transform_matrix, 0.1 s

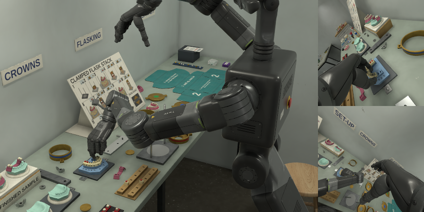R 431 73 510, 0 0 -100, 100 0 0, 96, tips 15 -12 123, 21 106 124, 4 106 125, -13 107 122, -28 104 102. L 559 145 57, 0 4 -100, -17 -98 -4, 11, tips 16 -29 124, 15 -65 126, 6 -43 74, -10 -41 65, -21 -40 59. Base. Camera -288 1313 944, 40 -81 -43, -90 -44 0
right matrix: 0.001 1.000 -0.001 0.431 1.000 -0.001 -0.004 0.073 -0.004 -0.001 -1.000 0.510; gripper: 0.096; thumb: 0.015 -0.012 0.123; index: 0.021 0.106 0.124; middle: 0.004 0.106 0.125; ring: -0.013 0.107 0.122; little: -0.028 0.104 0.102
left matrix: 0.985 -0.173 0.000 0.559 -0.172 -0.984 0.041 0.145 -0.007 -0.040 -0.999 0.057; gripper: 0.011; thumb: 0.016 -0.029 0.124; index: 0.015 -0.065 0.126; middle: 0.006 -0.043 0.074; ring: -0.010 -0.041 0.065; little: -0.021 -0.040 0.059
base: 0.000 0.000 0.000

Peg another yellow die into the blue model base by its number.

right matrix: 0.001 1.000 -0.001 0.431 1.000 -0.001 -0.006 0.072 -0.006 -0.001 -1.000 0.510
left matrix: 0.968 -0.249 0.002 0.540 -0.249 -0.968 0.041 0.148 -0.008 -0.040 -0.999 0.076; gripper: 0.010; middle: 0.006 -0.044 0.075; ring: -0.010 -0.040 0.066
